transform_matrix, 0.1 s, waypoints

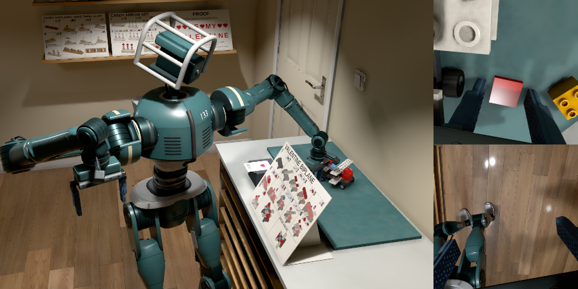R 331 -380 417, 0 0 -100, -2 -100 0, 110. L 100 645 31, 1 0 -100, 16 -99 0, 44. Base. Camera 1366 -686 1136, -75 48 -46, 53 85 1
right matrix: 1.000 -0.017 0.002 0.331 -0.017 -1.000 0.001 -0.380 0.002 -0.001 -1.000 0.417; gripper: 0.110
left matrix: 0.987 0.162 0.008 0.100 0.162 -0.987 -0.002 0.645 0.008 0.004 -1.000 0.031; gripper: 0.044
base: 0.000 0.000 0.000

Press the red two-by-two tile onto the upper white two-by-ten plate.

right matrix: 1.000 -0.017 0.002 0.331 -0.017 -1.000 0.001 -0.380 0.002 -0.001 -1.000 0.416
left matrix: 0.987 0.162 0.009 0.100 0.162 -0.987 -0.002 0.645 0.008 0.003 -1.000 0.031
